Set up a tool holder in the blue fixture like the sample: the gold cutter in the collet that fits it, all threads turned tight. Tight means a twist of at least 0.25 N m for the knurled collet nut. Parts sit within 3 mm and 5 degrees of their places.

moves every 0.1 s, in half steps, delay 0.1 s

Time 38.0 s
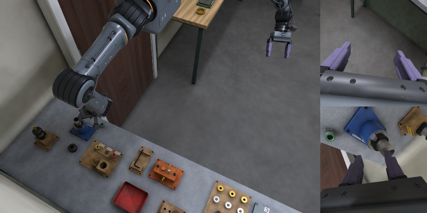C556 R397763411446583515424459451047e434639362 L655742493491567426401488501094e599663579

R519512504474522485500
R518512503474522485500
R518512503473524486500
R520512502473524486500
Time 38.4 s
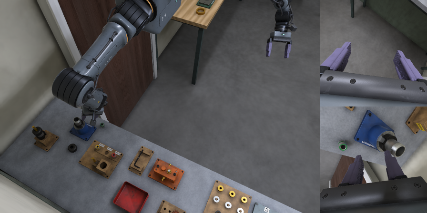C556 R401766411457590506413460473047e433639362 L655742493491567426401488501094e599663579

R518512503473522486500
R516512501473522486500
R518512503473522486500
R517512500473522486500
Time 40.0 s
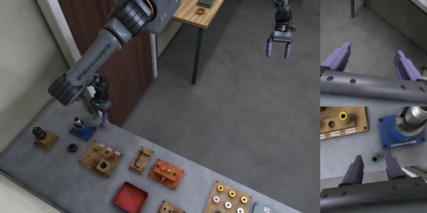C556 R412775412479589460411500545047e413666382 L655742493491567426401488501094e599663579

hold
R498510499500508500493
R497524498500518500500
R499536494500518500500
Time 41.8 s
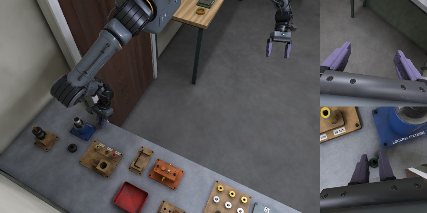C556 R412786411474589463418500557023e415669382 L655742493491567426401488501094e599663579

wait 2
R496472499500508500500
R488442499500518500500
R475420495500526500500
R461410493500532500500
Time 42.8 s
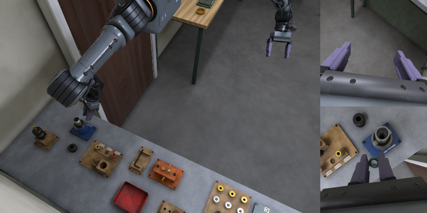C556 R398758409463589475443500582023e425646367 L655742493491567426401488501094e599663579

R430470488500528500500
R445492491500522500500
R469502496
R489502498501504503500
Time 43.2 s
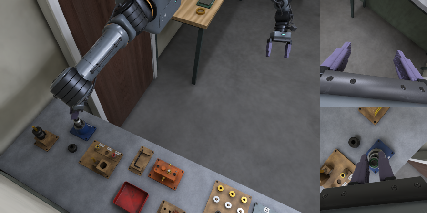C556 R384753407459589482460500592023e432639363 L655742493491567426401488501094e599663579

hold
hold
R502514501
R503528499
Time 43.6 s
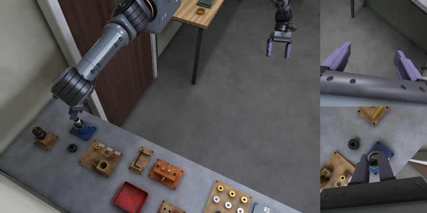C556 R384753407458589483461500592023e432639363 L655742493491567426401488501094e599663579

R503528499
R501520498
R500514500
R500514500500500500516
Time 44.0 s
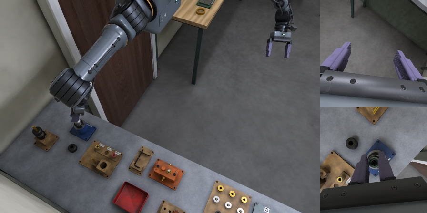C556 R384759407458589483461500592023e430641364 L655742493491567426401488501094e599663579

hold
hold
hold
hold
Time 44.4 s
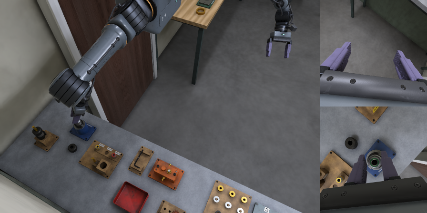C556 R384760406458589483461500592039e429642364 L655742493491567426401488501094e599663579

hold
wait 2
R502476494500490500500
R510456482498480499500
R527470451497472501500
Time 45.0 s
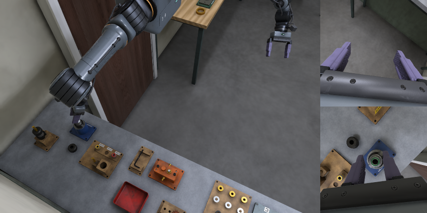C556 R385757406459589480456500590039e430641364 L655742494491567426401488501094e599663579

R546494420498468503500
R558508406498466503500
R558512406498464503500
R556516408497464501500
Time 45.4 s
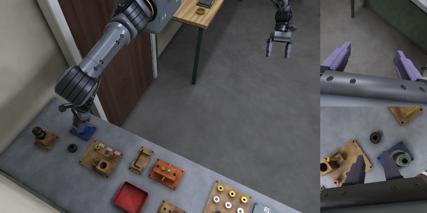C556 R395756388464588469435500576039e437635361 L655742493491567426401488501094e599663579

R556518408497464501500
R556522408498464503500
R553524413498468503500
R544520429497474501500
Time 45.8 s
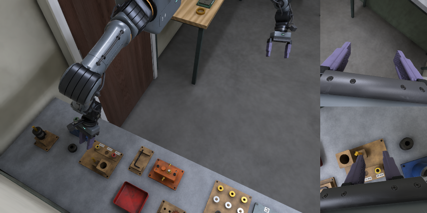C556 R408760368472587459417500556039e442631359 L655742493491567426401488501094e599663579

R532516449500480500500
R515508474500488500500
R506502492
hold
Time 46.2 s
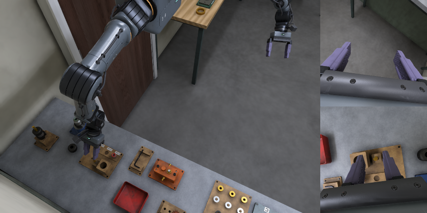C556 R414763358478586455411500545039e442630359 L655742493491567426401488501094e599663579

hold
R495522497500500500483
R490542493
R493548495
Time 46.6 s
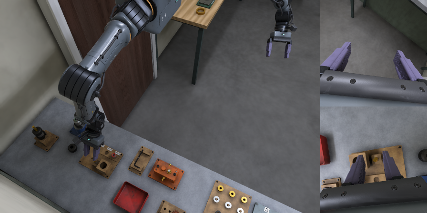C556 R413766358478586455411500545039e441632359 L655742493491567426401488501094e599663579

R498546496
R501540498
R500530500
R500516500
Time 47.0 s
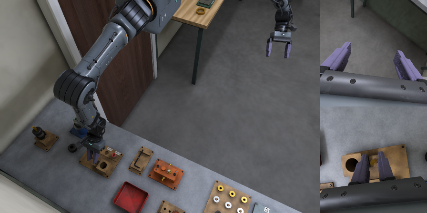C556 R412776357478586455411500545022e434640362 L655742493491567426401488501094e599663579

hold
hold
R500498500500500500478
hold
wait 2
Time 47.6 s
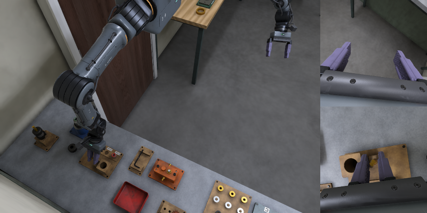C556 R412777357478586455411500545022e433642362 L655742493491567426401488501094e599663579

hold
hold
hold
hold
R500478500
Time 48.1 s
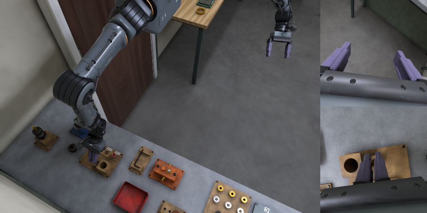C556 R412777357478586455411500545011e433642362 L655742493491567426401488501094e599663579

R499452502500502500500
R497436505500504500500
R493430514500508500500
R482432534500512500500
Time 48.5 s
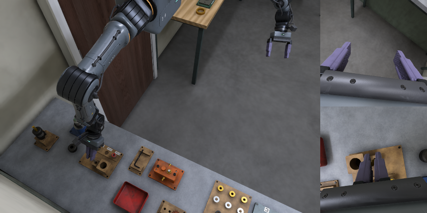C556 R412766358477586456412500547011e439634360 L655742493491567426401488501094e599663579

R468436553500514500500
R461442568500514500500
R457448573499514502500
R458458575500514500500
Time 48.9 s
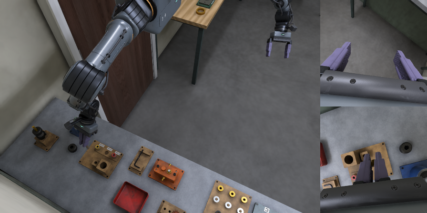C556 R405752370472586458417500556011e446628358 L655742493491567426401488501094e599663579

R455468579500514500500
R452474584500516500500
R451480585500516500500
R452488584500514500500
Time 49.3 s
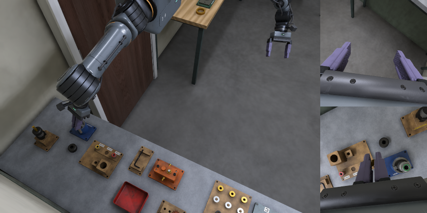C556 R395745389467587462424500566011e439633360 L655742493491567426401488501094e599663579

R455498579498512499500
R463502564498510499500
R474504548500508500500
R489504524
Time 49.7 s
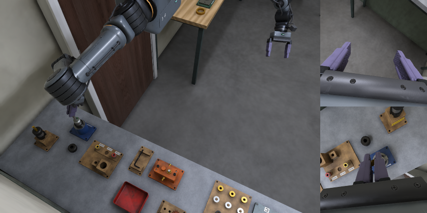C556 R385744404464587465431500572011e425643367 L655742494491567426401488501094e599663579

R497502505500502500500
hold
R501500498
hold
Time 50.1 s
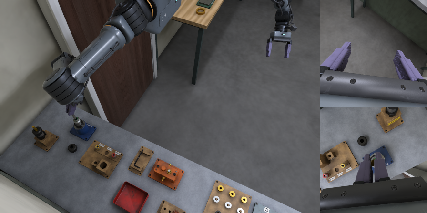C556 R384744406464586466432500573011e423644368 L655742493491567426401488501094e599663579

R503506499
R504514498
R503518499
R500520500
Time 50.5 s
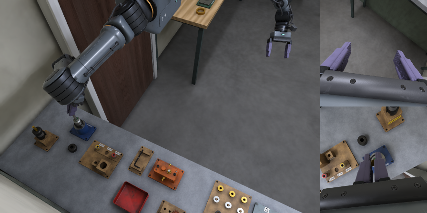C556 R385747406464587466432500573011e423645368 L655742493491567426401488501094e599663579

R500528500
R500534500
R500530500
R500522500
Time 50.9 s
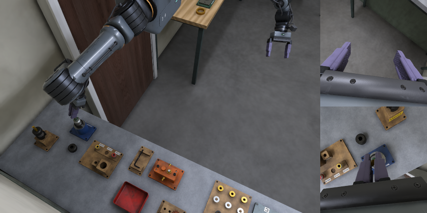C556 R385753406464586465432500573011e421647370 L655742493491567426401488501094e599663579

R500518500
R500516500
hold
R500502500
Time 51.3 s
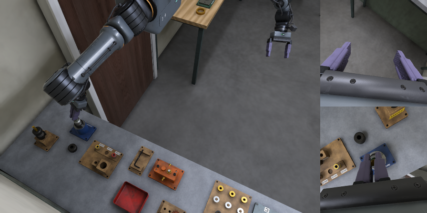C556 R385757406463586466432500573011e420649371 L655742493491567426401488501094e599663579

hold
hold
R500502500500500500516
hold
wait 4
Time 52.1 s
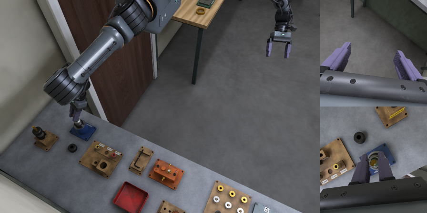C556 R385757406464587466432500573027e420649371 L655742493491567426401488501094e599663579

R500484500
R500456500
R496450488508494496533
R492468465516486487500
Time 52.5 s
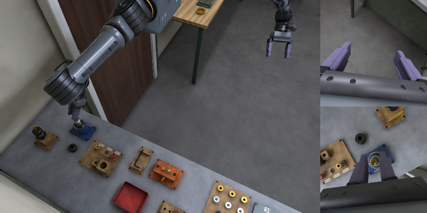C556 R385751406464587466431500573033e421647370 L655742494491567426401488501094e599663579

R486502447521482483500
R482540439524482483500
R482566439524480483500
R482578441524480483500
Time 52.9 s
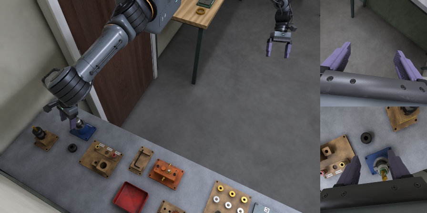C556 R382755394480595477422498562060e430640364 L655742493491567426401488501094e599663579

R484584450524482483500
R487586455524482483500
R491578464523484484500
R494560474518486488500
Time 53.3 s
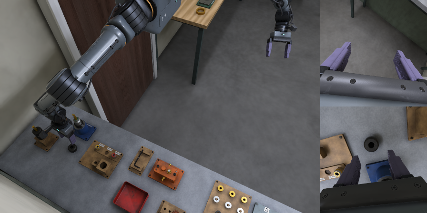C556 R378774383495600494413499550060e425645367 L655742493491567426401488501094e599663579

R496538485509492494500
R499516494
hold
R501498498500500500500
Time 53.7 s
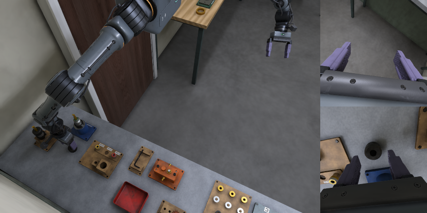C556 R377781380500600500411500546060e421650370 L655742494491567426401488501094e599663579

hold
hold
R502520501
R502538501
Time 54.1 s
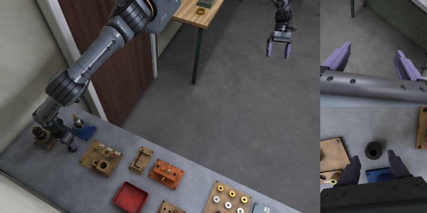C556 R377781380499600500411500546060e421650370 L655742493491567426401488501094e599663579

R501544503501500498500
R499540502
R500534500
R502526501
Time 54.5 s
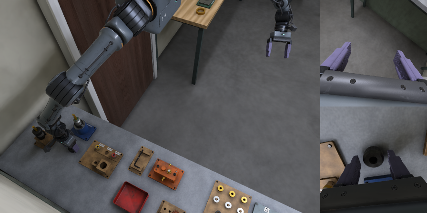C556 R378790381501600500411500546060e418656374 L655742493491567426401488501094e599663579

hold
R500502500
R498500499499500502460
R498500499500500500460
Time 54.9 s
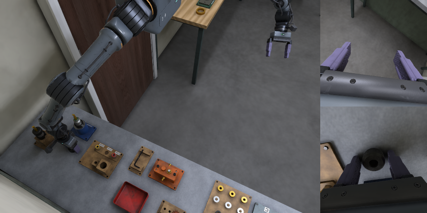C556 R378793381500600500411500546060e417659375 L655742493491567426401488501094e599663579

R500500500500500500460
hold
R500500500500500500460
R500500500500500500460
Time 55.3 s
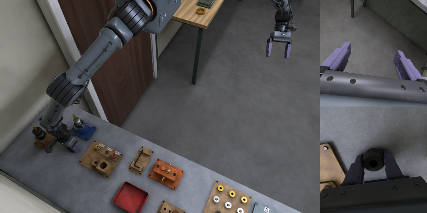C556 R378793381500600500411500546043e417659375 L655742493491567426401488501094e599663579

R500500500500500500490
R500500500500500500490
R500500500500500500490
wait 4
R500470500500490500500
R501438506500482500500
R504416512500474500500
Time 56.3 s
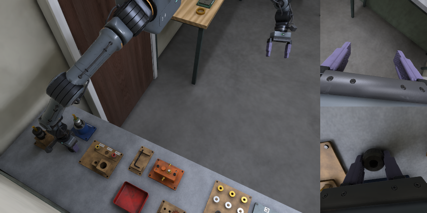C556 R378790381500600500410500543043e418657374 L655742494491567426401488501094e599663579

R507404525500468500500
R510398528501464498500
R508400530501464498500
R510406541501464498500
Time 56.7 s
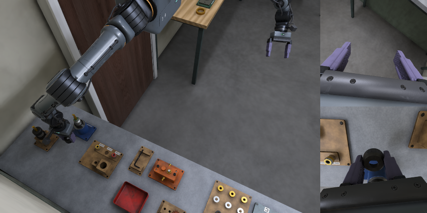C556 R379770385500600500402500521043e426644367 L655742493491567426401488501094e599663579

R517412553500464500500
R521426565500464500500
R520444570501466498500
R516474565501472498500
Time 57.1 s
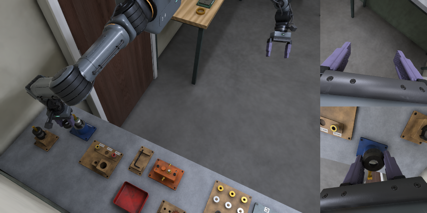C556 R383750396499600500400499493043e432637363 L655742493491567426401488501094e599663579

R515502552501480498500
R508508530500490500500
R503502509
hold
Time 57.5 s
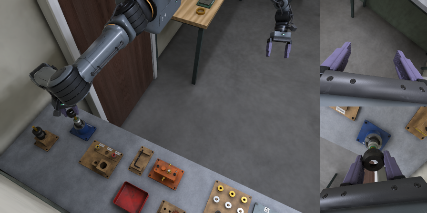C556 R386748408500600500403500477043e430639364 L655742494491567426401488501094e599663579

hold
R500522500
R501542498
R502550501
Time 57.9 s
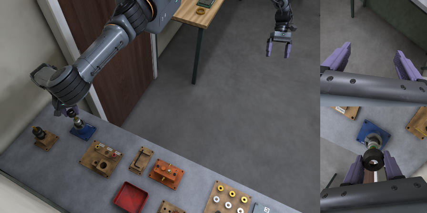C556 R386750407500600500403500477043e429639364 L655742493491567426401488501094e599663579

R500548500
R500538500
R501526498
R500518500
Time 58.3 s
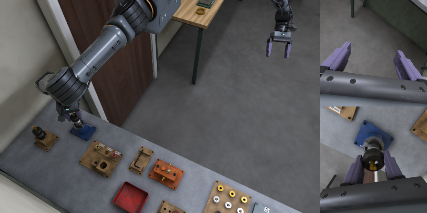C556 R386760407500600500403500477043e426643366 L655742494491567426401488501094e599663579

R500516500
R500510500
hold
hold
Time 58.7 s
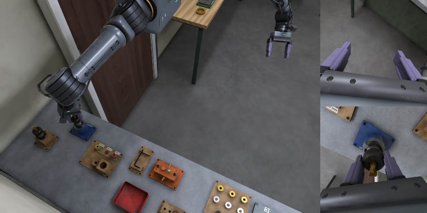C556 R386763408500600500403500477043e424644367 L655742493491567426401488501094e599663579

R500502500500542500500
R500502500500586500500
R500502500500602500500
R498502499500602500500
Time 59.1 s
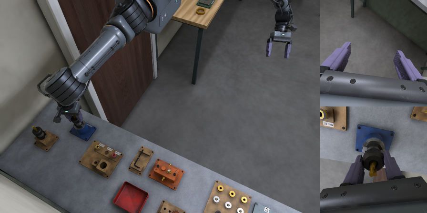C556 R386763408500600500402500518043e424644367 L655742493491567426401488501094e599663579

R498502499500602500500
R498502499502604501500
R498502499502604501500
R498502499500602500500
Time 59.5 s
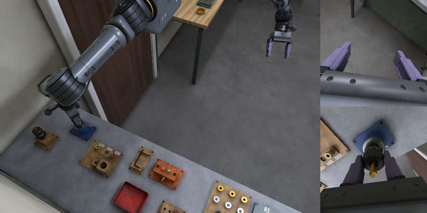C556 R386763407500600500443500582043e424644367 L655742493491567426401488501094e599663579

R498502499500604500500
R498502499502604501500
R498502499502604501500
R497502501500604500500
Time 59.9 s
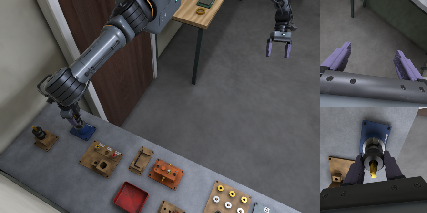C556 R386763407500600500518499598043e424644367 L655742493491567426401488501094e599663579

R497502501500602500500
R499502502502602501500
R499502502502604501500
R499502502500604500500
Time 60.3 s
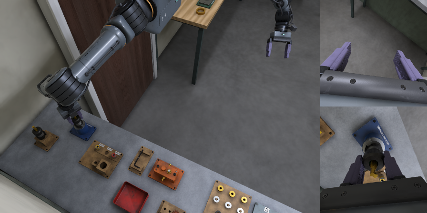C556 R386763407500600500582500557043e424644367 L655742493491567426401488501094e599663579

R499502502500604500500
R499502502502604501500
R499500502500602500500
R499500502500596500500
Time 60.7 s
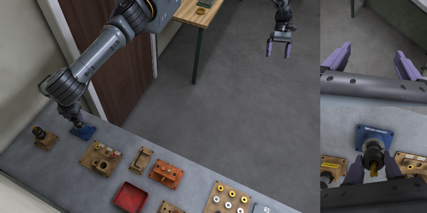C556 R386763407500600500598500482043e424644367 L655742493491567426401488501094e599663579

R499500502500560500500
R500500500500520500500
hold
hold
